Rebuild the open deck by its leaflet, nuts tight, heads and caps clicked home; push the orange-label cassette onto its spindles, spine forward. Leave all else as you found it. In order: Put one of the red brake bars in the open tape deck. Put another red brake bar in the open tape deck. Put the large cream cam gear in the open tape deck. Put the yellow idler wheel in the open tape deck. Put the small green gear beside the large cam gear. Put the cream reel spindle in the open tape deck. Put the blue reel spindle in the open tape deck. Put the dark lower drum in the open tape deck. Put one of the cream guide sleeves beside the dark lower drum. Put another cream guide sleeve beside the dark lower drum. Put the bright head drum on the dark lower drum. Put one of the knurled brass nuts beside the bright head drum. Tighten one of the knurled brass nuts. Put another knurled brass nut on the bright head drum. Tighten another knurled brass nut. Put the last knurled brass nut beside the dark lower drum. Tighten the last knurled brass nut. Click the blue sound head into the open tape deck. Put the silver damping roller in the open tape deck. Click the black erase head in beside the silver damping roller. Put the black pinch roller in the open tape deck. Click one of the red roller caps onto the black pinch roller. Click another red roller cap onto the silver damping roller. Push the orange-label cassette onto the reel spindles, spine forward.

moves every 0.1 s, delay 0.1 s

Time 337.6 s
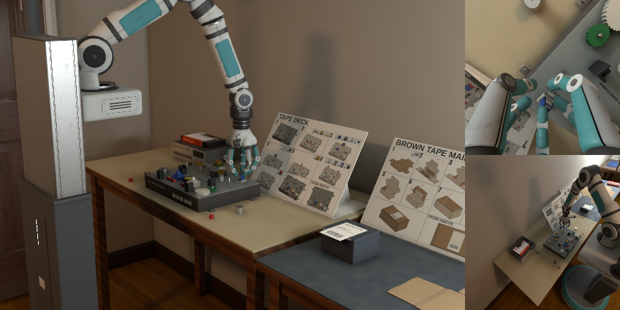C515 R509644732501600499456501590037t500474647i525492647m515521646r484522646l475492647e464490721

R498499460
R497499457500501500500
R497499460500502500500
R497500464
R497500469
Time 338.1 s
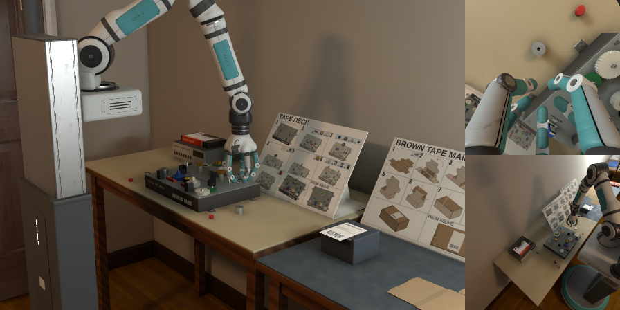C515 R508644711500600500458500591037t500474647i525492647m515521646r484522646l475492647e464489708

R498500474500500500500
R499500480
R499501485
hold
R499499498500501500500
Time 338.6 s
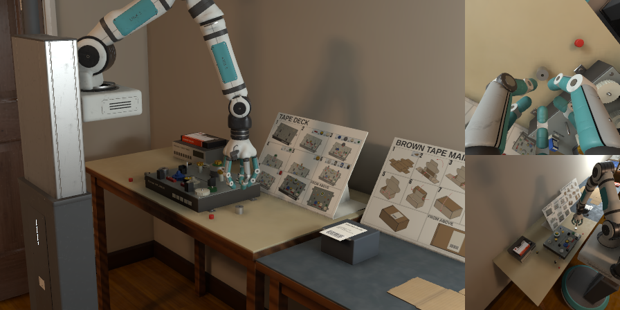C515 R507644698500600500458500591037t500474647i525492647m515521646r484522646l475492647e465489700

hold
hold
R498509500
R498519499
R498527499
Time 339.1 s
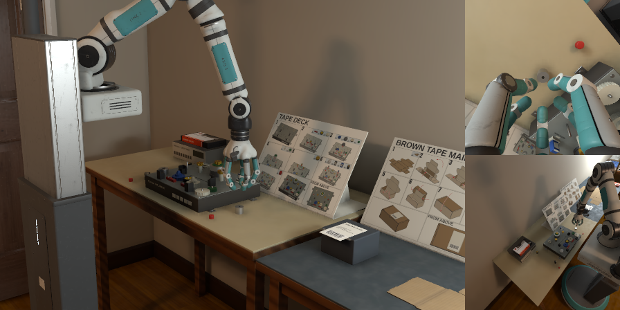C515 R507646698500600500459500591037t500474647i525492647m515521646r484522646l475492647e466490700

R499529500
R499527500
R499523500
R499518499
R499512500
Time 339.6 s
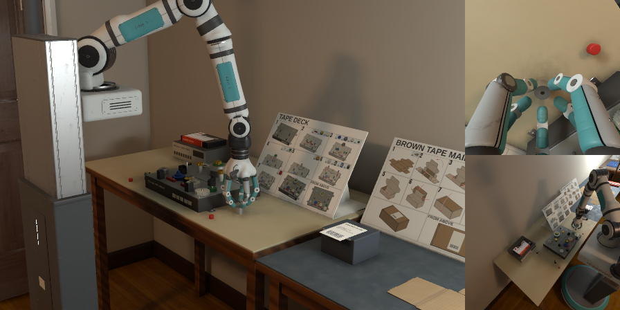C515 R507661698500600500459500591037t500474647i525492647m515521646r484522646l475492647e473502699

R499505500
R498501500
hold
hold
Rt500502500i497501500m499499500r501499500l502500500
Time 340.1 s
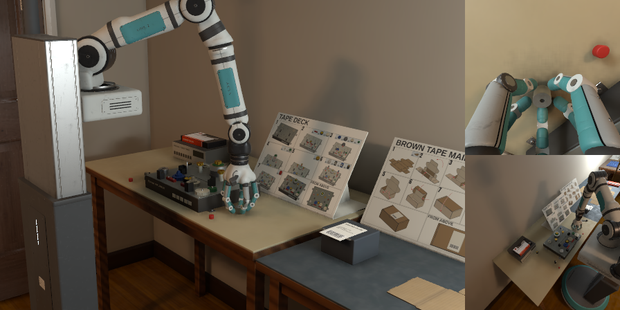C515 R507665698500600500459500591037t500474647i525492647m515521646r484522646l475492647e474505699

Rt500506500i494502500m497497500r503496500l505501500
Rm497496500
Rt500506500i494502499m497496500r503496500l505502500
Rt500506500i494502499m497496500r503496500l505502500
Rt500506500i494502500m497496500r503496500l505502500
Rt500502499i499500499m500499499r501499499l502500499
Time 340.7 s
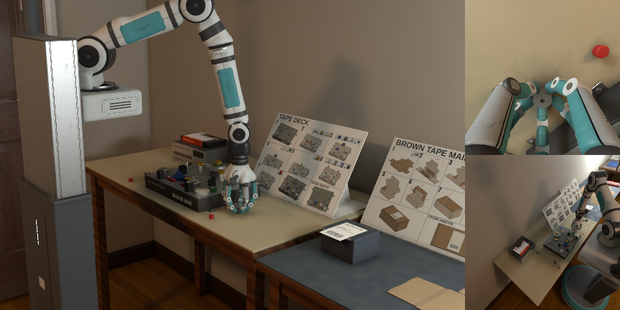C515 R507664698500600500459500591025t500481647i519494647m512517647r487518647l481494647e474505699

Rt500505497i494502496m497495497r504494496l507502496
Rt500509495i489503493m493491494r507490493l512503493
Rt500511494i486505492m491488492r509487492l514504492
R499497500
R499490500m492489493r508488493
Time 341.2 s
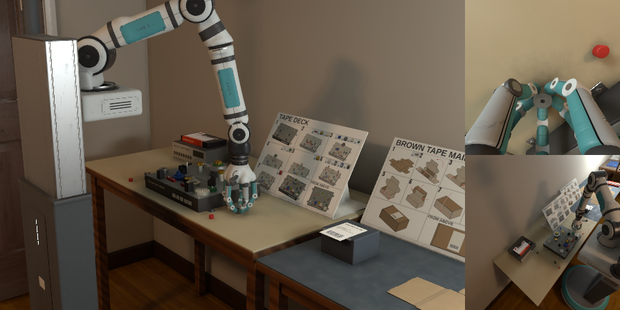C515 R507665698500600500459500591022t500482647i517494646m511516646r488517646l482494646e474505699

R499482500
R499474500
R499468500
R498469501
R498473503
